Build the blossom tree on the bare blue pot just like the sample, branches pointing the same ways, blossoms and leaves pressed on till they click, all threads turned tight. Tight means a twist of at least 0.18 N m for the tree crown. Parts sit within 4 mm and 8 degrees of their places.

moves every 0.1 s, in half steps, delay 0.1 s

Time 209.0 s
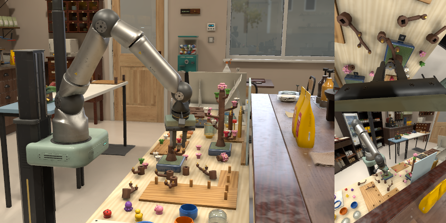C511 R512607610497596528401500490025e447490597

R499510503
R499502503
R499492503
R499486503
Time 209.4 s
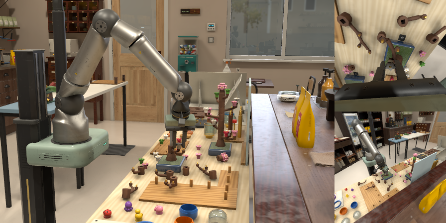C511 R512607610497596527401500490025e447490597

R498488501
hold
hold
R499506503
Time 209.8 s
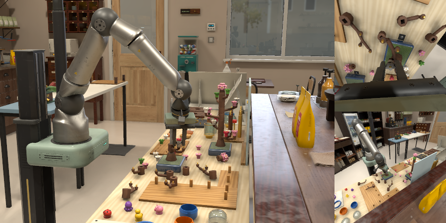C511 R512605610498596527401500490025e446489598

R499512503501500502510
R499510503501500502509
hold
hold
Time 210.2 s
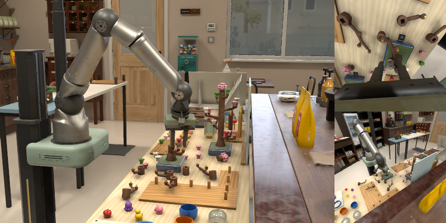C511 R512607610497596527401500490034e447489598

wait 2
R500498500
R500482500
R502462499500500500510
R504436501
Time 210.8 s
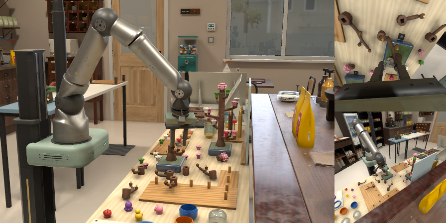C511 R512604610497596527401500490036e446489598

R509420503
R522428510498498501500
R536450520496496501500
R548482533494496500500
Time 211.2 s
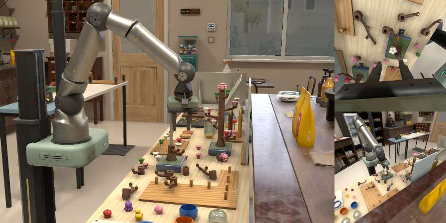C511 R516589612497596526401500489044e441484603

R554510544492496501500
R544528557487494500500
R524536570485492499500
R495534582484492497500
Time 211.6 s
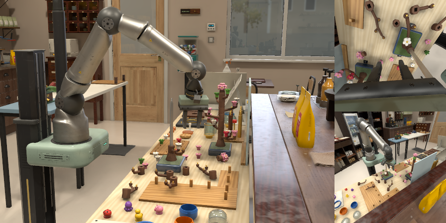C511 R525590621495598520401498485044e449487607

R474536588484494497500
R457530589486496496500
R451528589488496495500
R448528582490500495500
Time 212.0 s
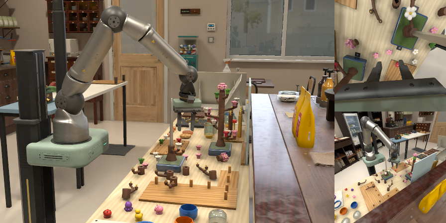C511 R519599642498600507402499481044e451486618

R452532574491502497500
R463550556493502498500
R476568537496502499500
R487566519498502501500
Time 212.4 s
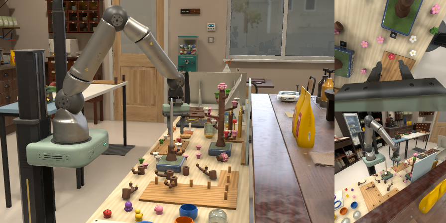C511 R510608656500600501402500481044e451484628

R496550508
R498528501
hold
hold
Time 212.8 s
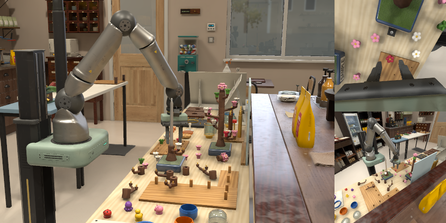C511 R509617658500600500402500482044e458489630

hold
R501514497
R501530497
R502542499
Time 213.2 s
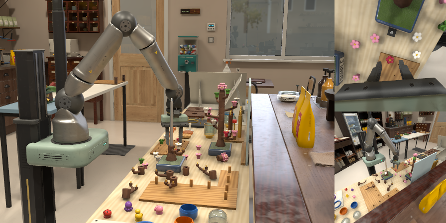C511 R509619658500600500402500482044e459489630

R500542500
R500534500
R500522500
R500510500
